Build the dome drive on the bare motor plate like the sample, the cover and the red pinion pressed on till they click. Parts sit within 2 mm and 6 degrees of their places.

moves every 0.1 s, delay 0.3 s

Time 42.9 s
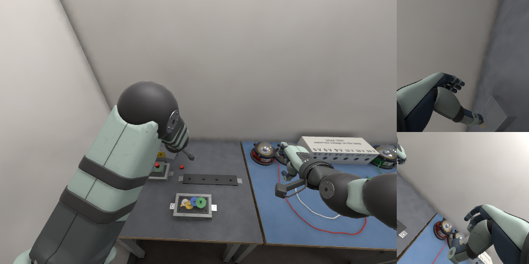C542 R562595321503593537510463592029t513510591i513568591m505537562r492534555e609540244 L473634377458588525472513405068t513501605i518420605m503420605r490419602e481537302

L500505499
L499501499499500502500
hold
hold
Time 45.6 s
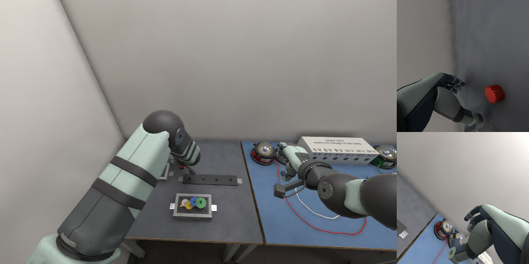C542 R561595321503593537510463592029t513510591i513568591m505537562r492534555e609540245 L468656376440578518470500405062t513498605i518423605m503424605r490423602e480556313

Li500505500m500505500r500505500
Lt500497500i500504500m500505500r500505500
Lt500501500i500505500m500499500r499500500
Lt500499500i500501500m500500499r499500500
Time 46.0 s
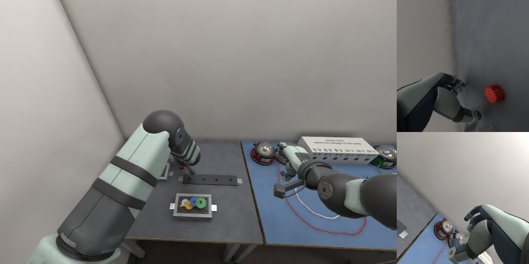C542 R561595321503593537510463592029t513510591i513568591m505537562r492534555e609540245 L468656376440578518470500405054t513495605i518428605m504428605r490428602e480555313

Lt500490500i500503500m500502500r500501500
Lt501481498i500507499m500506499r501502500
Lt501476497i500511499m500507499r501503500
Lt501478498r500504500
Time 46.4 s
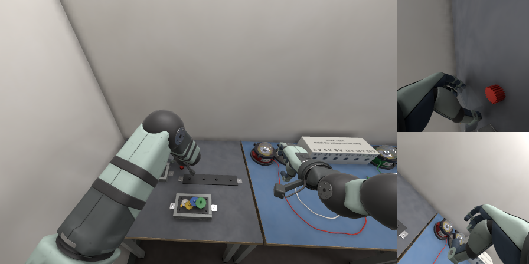C542 R561595321503593537510463592029t513510591i513568591m505537562r492534555e609540245 L468656376440578518470500405053t513496605i518430605m503429605r489429602e480555313

Lt500478497i500514499m500509499
hold
hold
L500492499498503498500
L501485498495506497500
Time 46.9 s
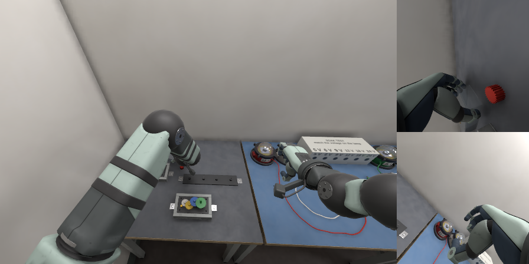C542 R561595321503593537510463592029t513510591i513568591m505537562r492534555e609540245 L468656376440578518470500405050t513494605i518431605m503430605r489430602e480555313

L503484496493509496500
L505487494490513496500
L507489493489515495500
L508490491490515495500
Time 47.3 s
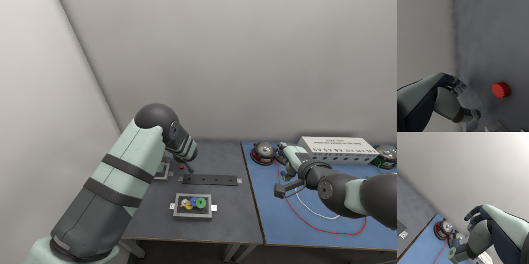C542 R561595321503593537510463592029t513510591i513568591m505537562r492534555e609540245 L470652375445581518462495408050t513494605i518431606m503431605r489430602e476549312

L508491490491515495500
L508492490490515495500
L508492490491516495500
L508493489492516495500
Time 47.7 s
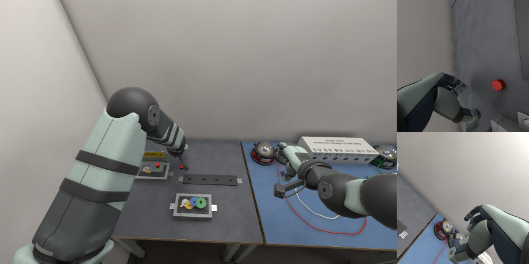C542 R561595321503593537510463592029t513510591i513568591m505537562r492534555e609540245 L474648372455588517442485420050t513494605i518431606m503431605r489430602e467540310

L508494488492516495500
L508494488492516495500
L508494488493517494500
L507494488494517494500
